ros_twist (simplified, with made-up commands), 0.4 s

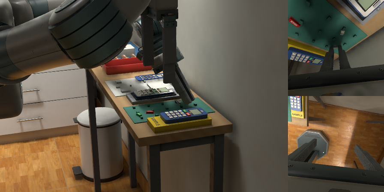R 417 -363 254, 0 0 -100, 0 -100 0, 128. L 633 -10 31, 36 -37 -85, 72 70 0, 15. Camera 92 -1325 555, 27 90 -34, 95 -30 -3

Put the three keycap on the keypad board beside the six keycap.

right_twist: {linear: {x: 0.000, y: 0.000, z: 0.000}, angular: {x: 0.00, y: 0.00, z: 0.00}}
right_gripper: {position: 0.128}
left_twist: {linear: {x: 0.004, y: -0.003, z: -0.009}, angular: {x: -0.49, y: -0.42, z: -0.21}}
left_gripper: {position: 0.013}
